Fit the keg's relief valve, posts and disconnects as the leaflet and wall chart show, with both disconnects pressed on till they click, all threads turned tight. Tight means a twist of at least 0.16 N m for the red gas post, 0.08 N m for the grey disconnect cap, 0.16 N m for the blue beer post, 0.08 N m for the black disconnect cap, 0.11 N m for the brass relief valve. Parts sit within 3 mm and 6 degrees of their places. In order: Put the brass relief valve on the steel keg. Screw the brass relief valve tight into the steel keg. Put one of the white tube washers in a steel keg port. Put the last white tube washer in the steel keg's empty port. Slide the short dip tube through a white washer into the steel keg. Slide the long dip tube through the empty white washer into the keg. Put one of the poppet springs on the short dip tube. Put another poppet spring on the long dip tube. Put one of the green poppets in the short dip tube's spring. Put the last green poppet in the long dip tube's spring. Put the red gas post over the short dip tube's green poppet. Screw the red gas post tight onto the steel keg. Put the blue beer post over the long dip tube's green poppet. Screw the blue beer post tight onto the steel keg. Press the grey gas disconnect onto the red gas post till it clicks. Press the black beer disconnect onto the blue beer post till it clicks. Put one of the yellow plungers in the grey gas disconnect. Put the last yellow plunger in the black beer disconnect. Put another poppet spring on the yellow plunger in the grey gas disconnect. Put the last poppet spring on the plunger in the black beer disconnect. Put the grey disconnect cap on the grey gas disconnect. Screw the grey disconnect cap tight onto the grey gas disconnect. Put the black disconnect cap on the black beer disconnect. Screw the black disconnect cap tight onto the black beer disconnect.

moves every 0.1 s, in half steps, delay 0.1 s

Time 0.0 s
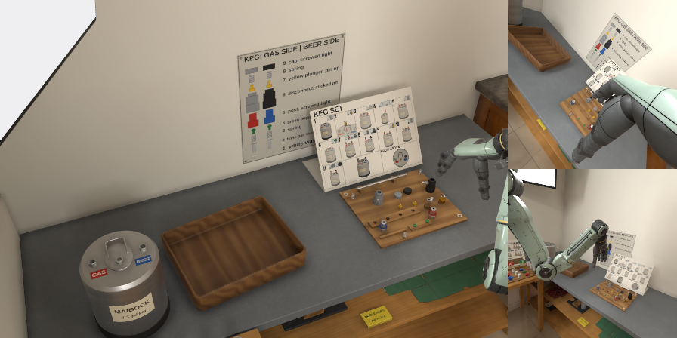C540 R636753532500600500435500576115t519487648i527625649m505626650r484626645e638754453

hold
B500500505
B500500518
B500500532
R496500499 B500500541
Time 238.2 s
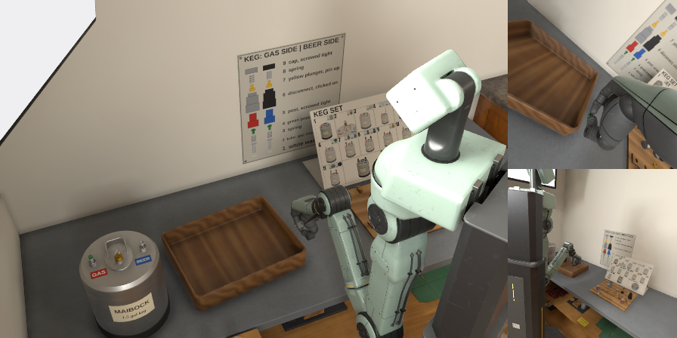C540 R526807539501600501457500590000t522543629i525566631m508553578r487551569e570806454

R399480469499488501500
R399480469500488503500
R401480470500486503500
R401478470499486501500
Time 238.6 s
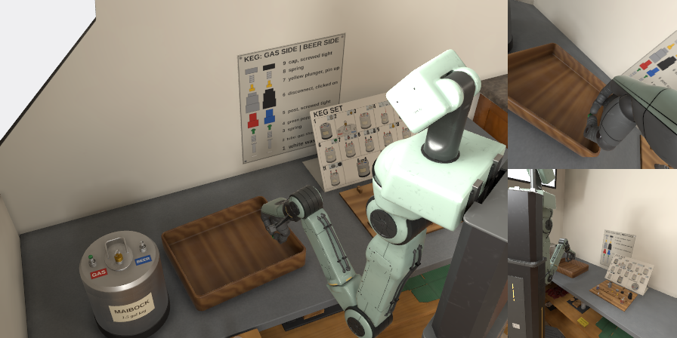C540 R504802532501600501449500586000t522543629i525566631m508553578r487551569e565806462

R401478470499488501500
R401476470499488501500
R403472470499486501500
R405468468499486501500
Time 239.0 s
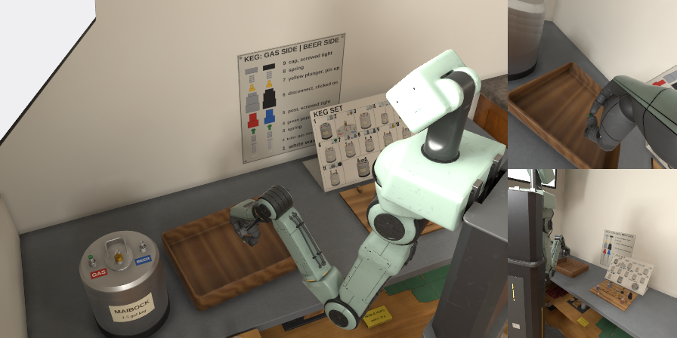C540 R482797525501600500441500581000t522543629i525566631m508553578r487551569e552804469

R406464470499486501500
R408460471500488503500
R409458472499488501500
R411454471499486501500
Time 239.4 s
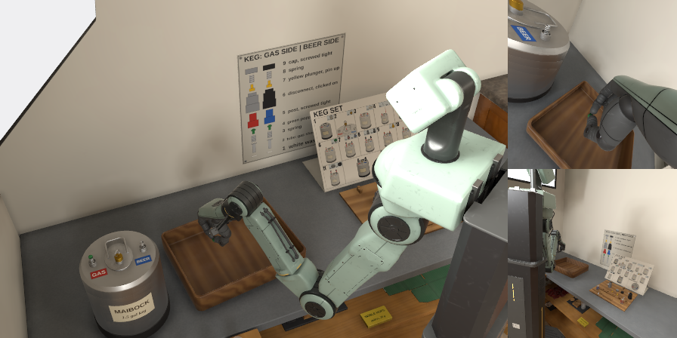C540 R458788518501600500433501574000t522543628i525566631m508553578r487551569e531796475

R412450472500486503500
R414448473500488503500
R415446472499488501500
R415446472499488501500
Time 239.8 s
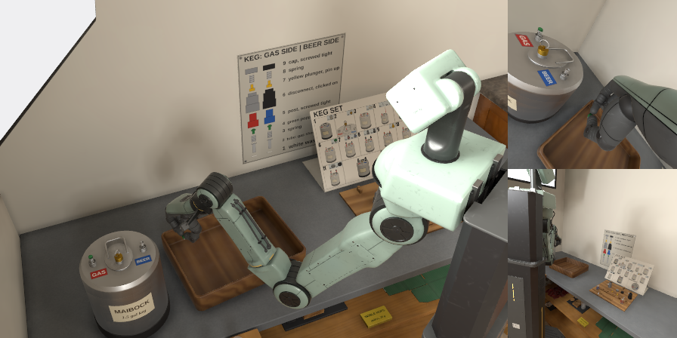C540 R439776511501600500426501567000t522543629i525566631m508553578r487551569e513786476

R415446475500488503500
R418446475501488501500
R425452476501488501500
R435462479500490503500
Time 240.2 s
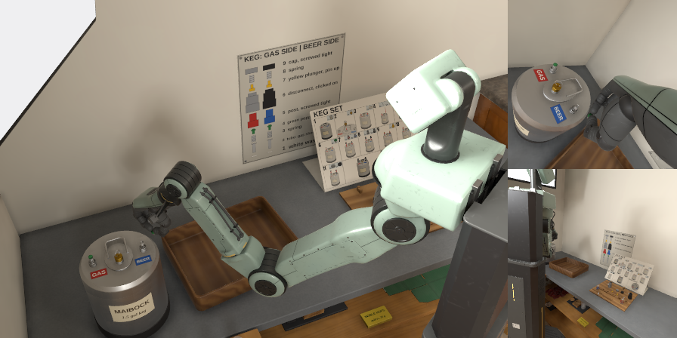C540 R420765505501600500420501560000t522543628i525566631m508553578r487551569e498774476

R464490489
R489514498
R500516503
R501506501
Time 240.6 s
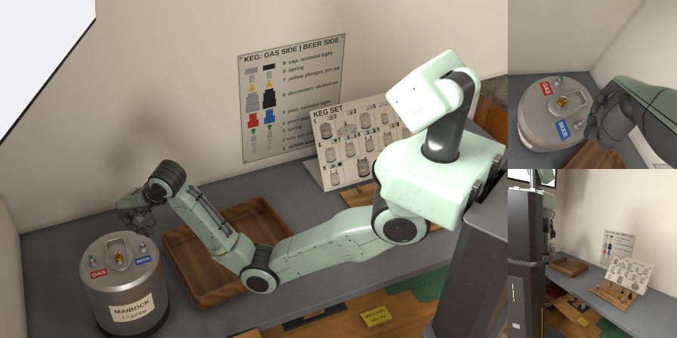C540 R415765504500600500418500558000t522543628i525566631m508553578r487551569e497772475

hold
hold
hold
R501500501
hold
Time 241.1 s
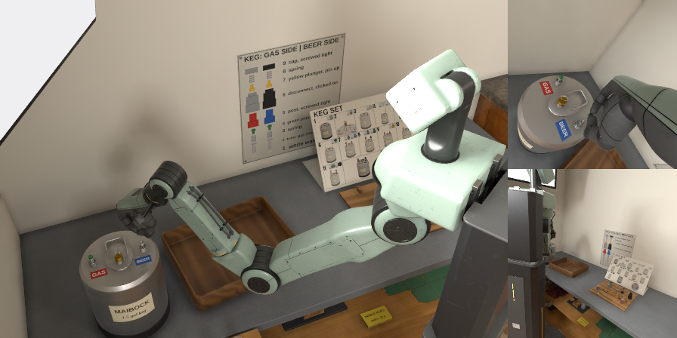C540 R415765504500600500418500558000t522543628i525566631m508553578r487551569e497773475

hold
hold
R501518499
R504534498
R504532498
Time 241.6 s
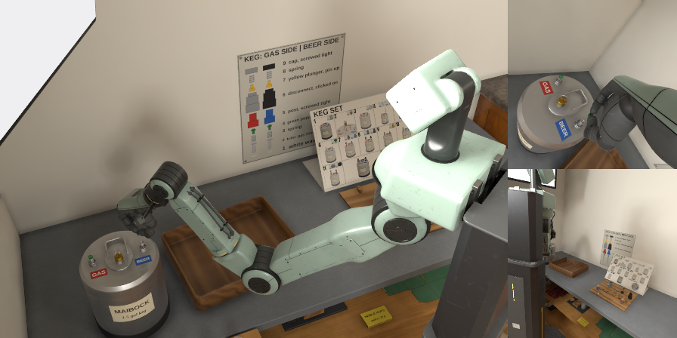C540 R415766504500600500418500558000t522543629i525566631m508553578r487551569e498774475

R503522500
R500516500
R500514500
hold
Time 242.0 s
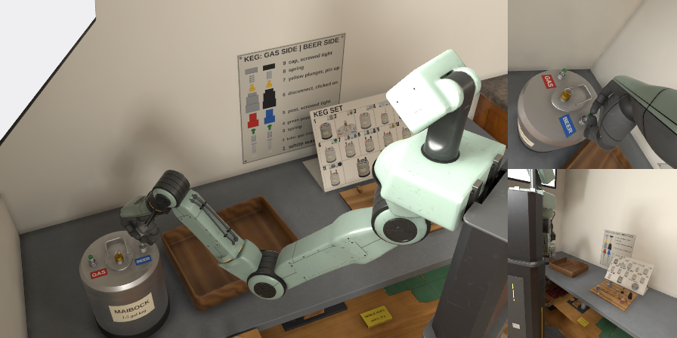C540 R416772504500600500418500558000t522543629i525566631m508553578r487551569e501777474

hold
R500500500
hold
hold
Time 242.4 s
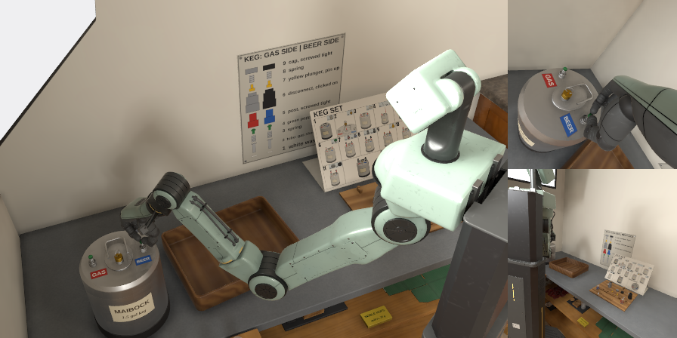C540 R416773504500600500418500558000t522543629i525566631m508553578r487551569e501777474

hold
Rt500502499i500498499
Rt500501500i500499500
Rt500499500i500501500
hold
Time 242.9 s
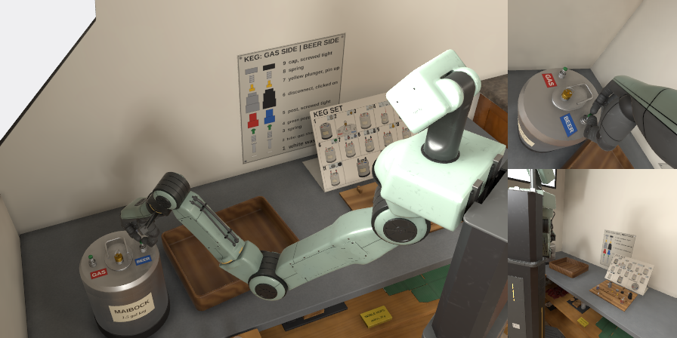C540 R416773504500600500418500558000t522543629i525566631m508553578r487551569e501777474

Rt500498500i500502500
Rt500496500i499506500m500499505r500499504
Ri499506500m500500507r500499506
Rt500498500m500499508r500498508
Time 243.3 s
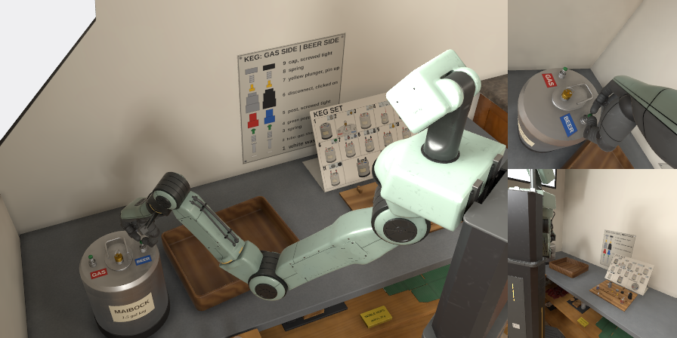C540 R416773504500600500418500558001t522541629i525569631m508553579r487550570e501777474

Rm500500506r500499506
Rm500500505r500499504
hold
Rr500500501
